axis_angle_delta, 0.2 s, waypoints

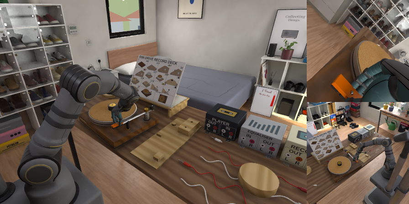R 453 152 900, 0 1 -100, 5 100 1, 15, tips 12 26 104, 17 54 105, 3 54 105. Base. Camera -28 -527 1417, 67 60 -44, 66 -75 -2

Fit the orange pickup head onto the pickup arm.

position: 0.0 -0.1 -0.5; rotation: -0.27 0.19 0.95 0.2; gripper: 0.0; thumb: 0.1 1.6 -0.5; index: 0.0 -1.0 -0.3; middle: 0.0 -0.6 -0.2
base: 0.0 0.0 0.0
